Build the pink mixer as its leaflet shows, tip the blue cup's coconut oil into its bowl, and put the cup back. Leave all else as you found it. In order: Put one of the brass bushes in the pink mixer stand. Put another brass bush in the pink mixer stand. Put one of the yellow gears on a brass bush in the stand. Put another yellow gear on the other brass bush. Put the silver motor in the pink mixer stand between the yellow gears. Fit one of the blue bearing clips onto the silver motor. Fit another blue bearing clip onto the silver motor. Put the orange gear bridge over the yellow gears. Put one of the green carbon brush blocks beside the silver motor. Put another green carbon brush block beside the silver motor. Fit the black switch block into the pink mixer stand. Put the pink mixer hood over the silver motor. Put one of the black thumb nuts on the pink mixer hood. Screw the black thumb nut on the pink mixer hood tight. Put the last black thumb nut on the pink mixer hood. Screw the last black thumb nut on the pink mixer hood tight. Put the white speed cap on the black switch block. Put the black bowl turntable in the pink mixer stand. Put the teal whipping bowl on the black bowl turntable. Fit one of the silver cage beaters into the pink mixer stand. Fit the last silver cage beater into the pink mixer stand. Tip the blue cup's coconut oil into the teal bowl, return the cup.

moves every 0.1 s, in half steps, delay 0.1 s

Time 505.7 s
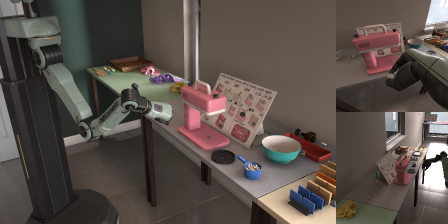C523 R490644576500577564600500500008t521538649i521574650m509554575r486551568e404653578

R537476514500508503500
R553462527500512503500
R565448534502516501500
R576434540501518498500t502508498m500500501
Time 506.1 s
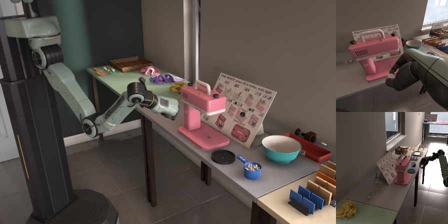C523 R501636581505576565600502491008t521538649i521574650m509554575r486551568e411648579

R582426545501520498500t502510497i502491497
R585424547503522500500t502512497i502489497
R584426549504522498500t501513496i502487496
R575434544502520497500t501515495i502485495
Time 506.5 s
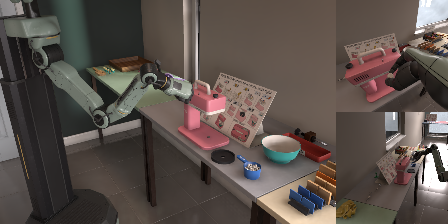C523 R520619591514574565597502476007t521539648i521574650m509554576r486551568e425638584

R564446538502516497500t501516495i502483495
R550462530502514497500
R537480521501512498500
R524502514501508498500
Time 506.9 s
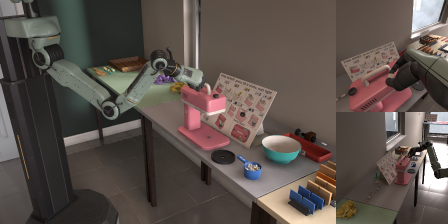C523 R532611598522573565594502467006t521539648i521574650m509554576r486551568e432631589

R514516508t501513496i502486495
R505514504t500508498i501491497m500500499
R500504500498502499500t500506499i501493498
hold
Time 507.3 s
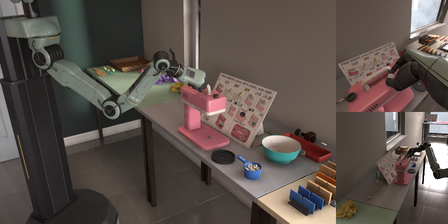C523 R534613599523573564594501465007t521538649i521574650m509554575r486551568e432633590

hold
R500500500m500500501
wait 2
R500502500497500500500
R499502502495500503500
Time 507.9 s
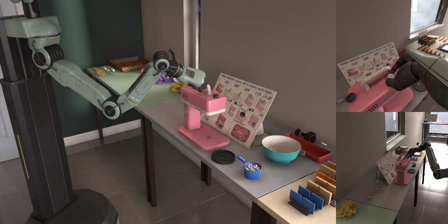C523 R534613599524573564593501464008t521538649i521574650m509554576r486551568e432633590

R499502502495500503500
R499502502495500503500
R499502502495500503500
R499504502496500502500
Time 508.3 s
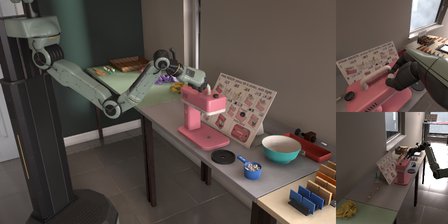C523 R534614599522577560593502464008t521538649i521574650m509554576r486551568e433632591

R500508500
R500510500
R500510500
R500510500
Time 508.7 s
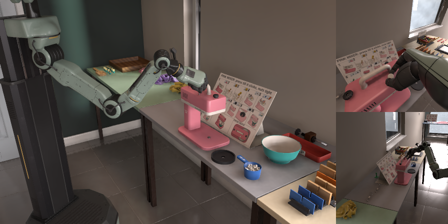C523 R534616599521577560593502464008t521538649i521574650m509554576r486551568e432633592

R500508500
R500506500
R500504500
R500504500
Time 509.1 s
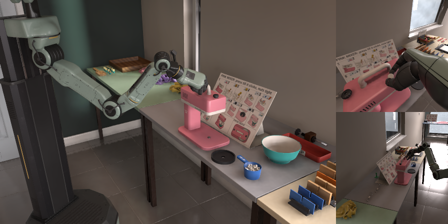C523 R534617599521577560593502464008t521538649i521574650m509554576r486551568e432634592

R500506500
R500508500
R500508500
R500508500
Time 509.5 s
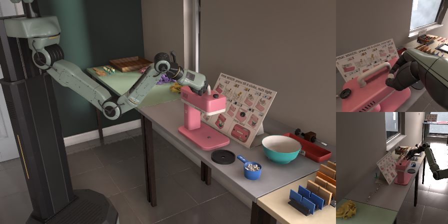C523 R534619599521577559593502464008t521538649i521574650m509554576r486551568e431634592

hold
Rt500509497i501492497
Rt500511497i501490497
Rt501513496i502488496
Rt501515496i502486496
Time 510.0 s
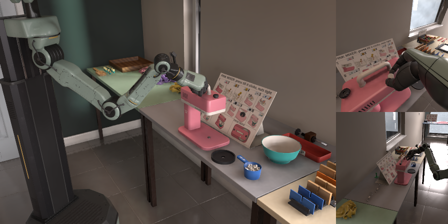C523 R534619600522577560593501464007t521538648i521573649m509554576r486551568e431635592

R500502500t501517495i503484495
Rt500508498i501492498
Rt500499500i499500500
R500500500497500500500i500501500
R499496502494502501500t500499500i500501500
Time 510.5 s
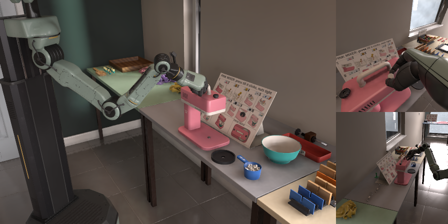C523 R534619599522578559593501464009t521537649i521575650m509554576r486551568e431634592

R500490503488504503500t500499500
R501484506479506507500t500499500i500501500
R501480506474508510500t500496500i499504500
R501480506472508513500
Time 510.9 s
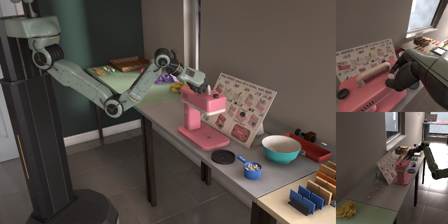C523 R534616600520586546592500460012t521535649i521577650m509554576r486551568e435631596

R501482506472508513500t498504500i500497500m499498514r500497512
R502484507472510513500
R502490507472510513500
R503494505473508514500t500503499i500497499
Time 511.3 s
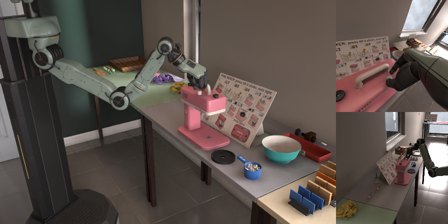C523 R534614600514596526589500453006t519538649i521574650m508552589r486548579e440624604

R502494504475508516500t501509497i501491497m500500498r500500498
R502496504476508514500t500499500i500501500m500501500r500500501
R502498504483504509500t500504499i500497499m500500499r500500499
R500500503491502505500t501508498i501493498m500500496r500501497
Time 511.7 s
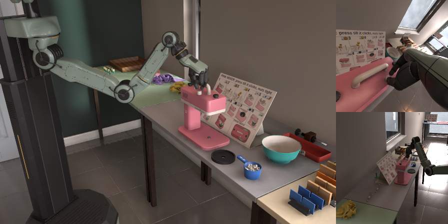C523 R534613600505599509586501449002t520542648i521571649m508553589r486548579e444619610

Rt501515496i502486496m500500496r500500496
Rt501511496m500500496r500500496
Rt499493503i499508503m500500504r500499504
Rt499496503i499505503
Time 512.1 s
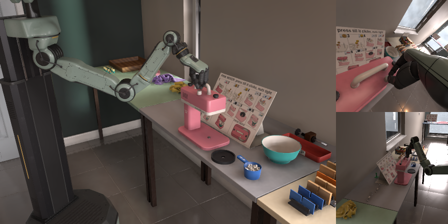C523 R534613600504600508586500449000t520548646i522565648m508553585r486548576e444619611

Ri499503502
Rt500503501i500498501
Rt500505500i500496500
Rt500505500i501495500
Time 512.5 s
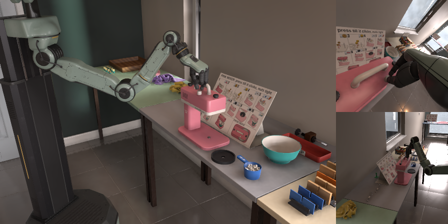C523 R534613600504600508586500449000t519547649i522567650m508553589r486548580e444619611

R500502500t500501500
R500508500t500507498i501493498m500500499r500501499
R500512500t501514495i502486495m500500496r500500496
R500510500t501515495
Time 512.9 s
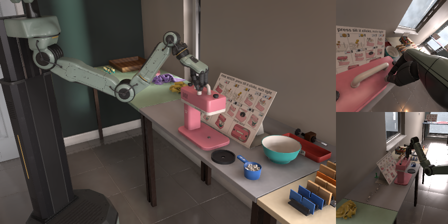C523 R534615600504600508586500449000t519550649i522564650m508553588r486549578e444620611

R500508500t501506498i501495498m500500496r500500496
R500512500t501507498i501494498m500500496r500500497
R500516500500500500500m500500496r500501497
R502518501m500500498r500501498
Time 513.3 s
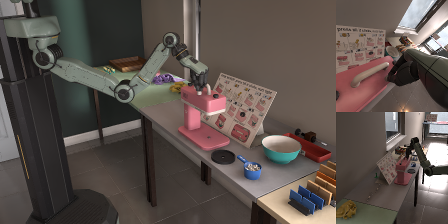C523 R534615600505600508586500449000t519550649i522565650m508553582r486549574e443620611

R502520501r500501500
R502522501m500500501
R502524501
Rm500500501
hold
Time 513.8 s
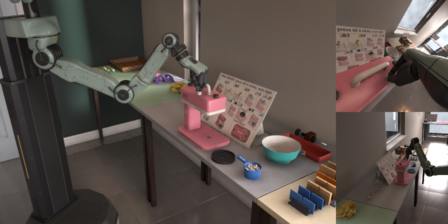C523 R534615600506600508586499449000t519550649i522565650m508553583r486550574e443621611

hold
R502518501
R502510501
R502504501m500500501
R502496501
R500488500
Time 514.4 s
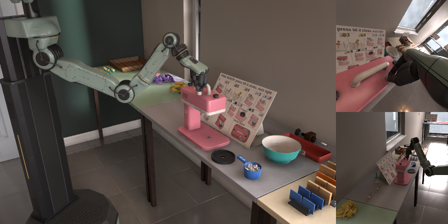C523 R534615600505600508586500449000t519550649i522564650m508553583r486550574e443620611

R500482500t501507498i501493498
Rt501508497i501492497m500500499
Rt501509497i501491497r500500499
R500500500t502510496i502490496m500500498
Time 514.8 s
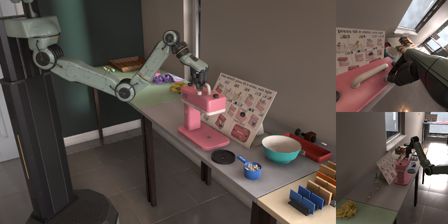C523 R534613600505600508586500449000t519550648i522564650m508553582r486550573e444618611

Rt502511496i502489496m500500498r500500498
Rt502512496i502488496m500500498r500501498
Rt501510497i501491497m500500496r500501497
Rt501503499i501497499r500501497
R497500500m500500499r500500499
Ri501497499m500500502r500499502
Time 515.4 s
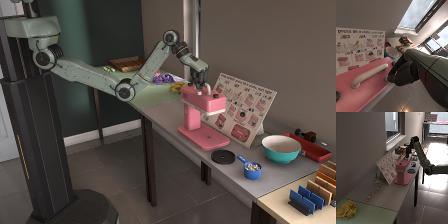C523 R534612600505600508586500449000t519550649i522564650m508553578r486551569e444618611

Rm500500503
Rt500503498i500497499r500500502
Rm500500502r500500501
R503492500t500503499r500500501
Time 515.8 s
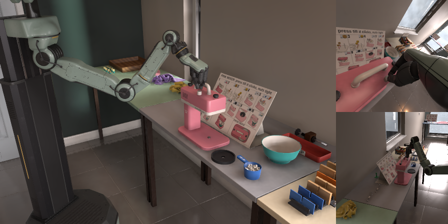C523 R534613600505600508586500449000t519549648i523564650m508553581r486550572e444619611

R506478499498500499500
R510472497496498492500r500500501
R514480498494496482500i501498499
R517484498494498482500
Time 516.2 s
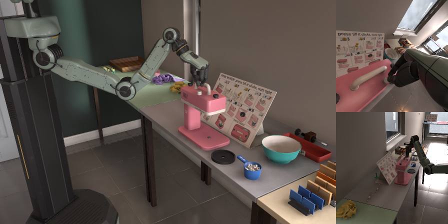C523 R536608600511599505586493450000t519549648i523564650m508553582r486550573e445618611

R514480498496498486500
R508472499
R497470500502502507500
R490470500504504514500
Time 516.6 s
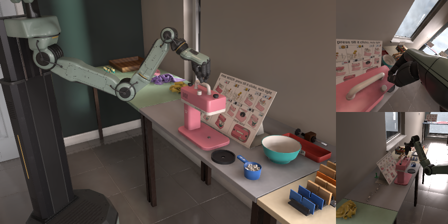C523 R538603600516599504586488451000t519549648i523565650m508553582r486550573e446615612

R490468500506502512500
R493476499504500508500
R497488500
hold
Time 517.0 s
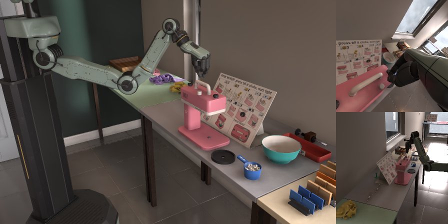C523 R536597600508599507586496449000t519549648i523565650m508553582r486550573e448608611

R500500500
hold
B500500504
B500500513
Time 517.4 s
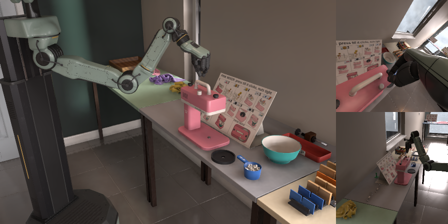C523 R536597600508599507586496450000t519549648i523565650m508553582r486550573e449608611

B500500522
B500500522
hold
B505500502
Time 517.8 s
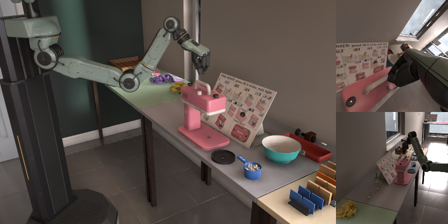C523 R538597612508599507589496454000t519549648i523565650m508553582r486550573e449608618

B515500499
B526500499
B536500500
B544500500
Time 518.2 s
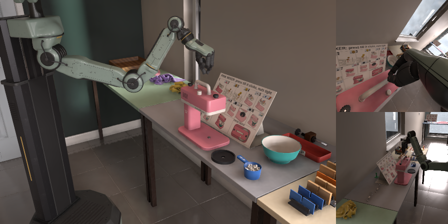C523 R547597606508599507589496454000t519549648i523565650m508553582r486550573e459608612

B550500500
B554500500
B556500500
B556500500
